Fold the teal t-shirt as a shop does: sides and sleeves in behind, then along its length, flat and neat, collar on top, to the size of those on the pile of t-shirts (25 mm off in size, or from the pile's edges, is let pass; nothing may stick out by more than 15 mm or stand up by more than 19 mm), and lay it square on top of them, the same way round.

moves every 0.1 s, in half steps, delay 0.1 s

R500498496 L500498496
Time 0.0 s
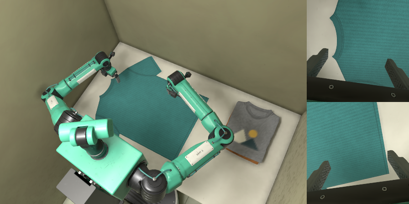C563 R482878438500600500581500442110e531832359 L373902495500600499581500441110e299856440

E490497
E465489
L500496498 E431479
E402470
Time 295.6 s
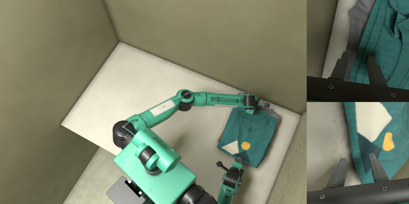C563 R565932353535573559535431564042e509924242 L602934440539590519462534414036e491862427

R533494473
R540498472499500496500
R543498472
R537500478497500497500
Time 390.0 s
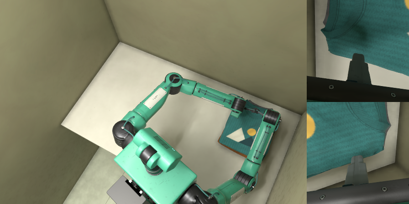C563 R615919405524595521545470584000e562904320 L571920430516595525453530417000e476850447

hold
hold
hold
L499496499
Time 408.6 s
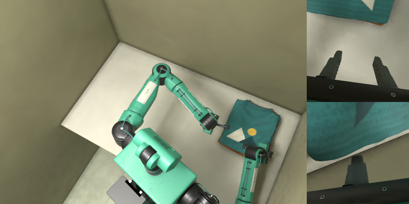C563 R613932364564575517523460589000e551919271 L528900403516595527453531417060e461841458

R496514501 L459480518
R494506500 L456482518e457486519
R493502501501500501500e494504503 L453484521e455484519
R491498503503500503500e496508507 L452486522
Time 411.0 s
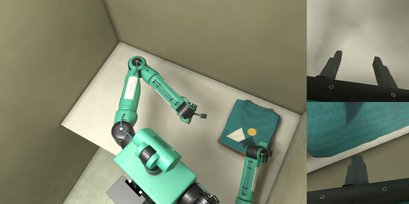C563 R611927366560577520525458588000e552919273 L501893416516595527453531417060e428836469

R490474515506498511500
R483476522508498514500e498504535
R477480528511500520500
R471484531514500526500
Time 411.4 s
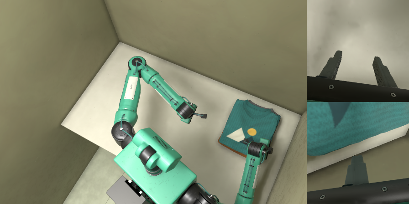C563 R609922370553582524528456585000e553919278 L501893416516595527453531417060e428836469

R470486532515500527500
R480490522510500516500
R493494507503500506500
hold
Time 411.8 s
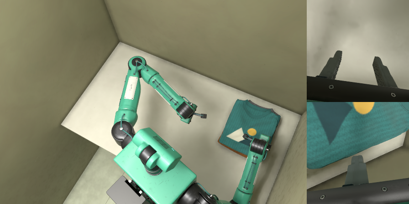C563 R604920376540586531535454582000e551920286 L501893417516595527453531417060e428836469

hold
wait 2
R500500497
R501502499
hold
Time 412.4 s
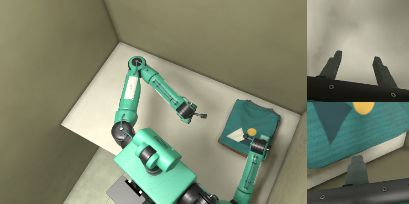C563 R604920376540586531535454582000e551920286 L501893416516595527453531417060e428836469

R499498499
hold
hold
R489498480501500499500
R478498463503500497500
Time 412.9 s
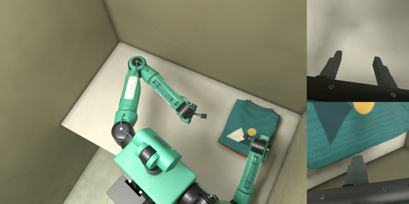C563 R604920376540586531535454582000e551920286 L501893416516595527453531417060e428836469

R474498456506498497500
R476500459e476510459
R486500474501500499500
hold
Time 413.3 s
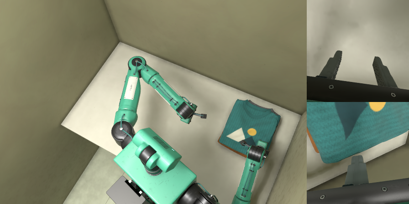C563 R600920367541585534534451581000e547922276 L500893416516595527453531417060e428836469

hold
hold
R493480499504500501540
R490462498507498501540
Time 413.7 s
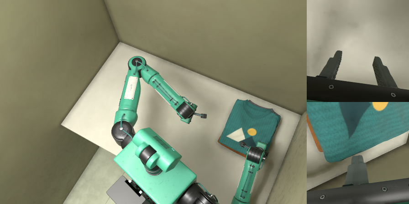C563 R599920367541585534534451580000e546922275 L501893417516595527453531417060e428836469

R487456498507498501540
R489456497507500501540
R489454497507500501520e504498516
R487454498508498500500e504498516
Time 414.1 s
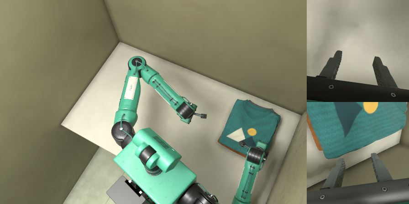C563 R597912366540583539534447578059e548921277 L501893416516595527453531417060e428836469

R486454497508498500500e507498513
R486454494508498500500e507498513
R487452496508498500500
R487452496508500500500
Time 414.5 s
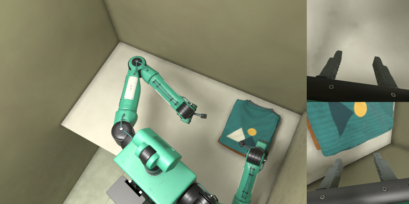C563 R594902366539580545533442575060e549921279 L501893416516595527453531417060e428836469

R486450494510500499500
R485452493510498499500
R485450493510498499500e506498517
R486452491510500499500e503498520
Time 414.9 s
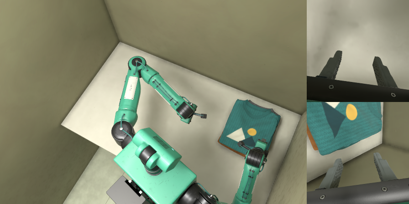C563 R591891365539577551532437571060e551920282 L501893416516595527453531417060e428836469

R489470494507500499500
hold
hold
hold
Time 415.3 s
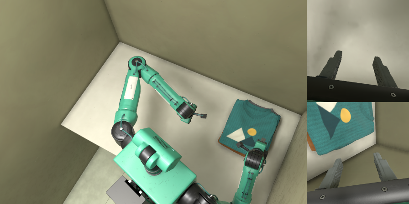C563 R589885364540574555532433567060e551920284 L500893416516595527453531417060e428836469

hold
hold
hold
hold
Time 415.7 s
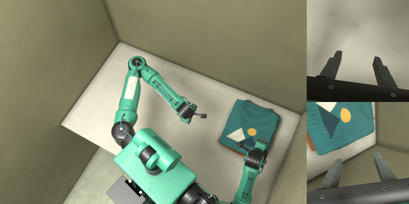C563 R589885364540574555532433567060e551920284 L501893416516595527453531417060e428836469

hold
hold
hold
hold
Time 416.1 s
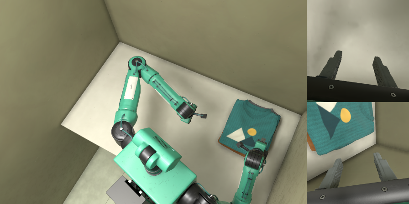C563 R589885364540574555532433567060e551920284 L501893416516595527453531417060e428836469

done
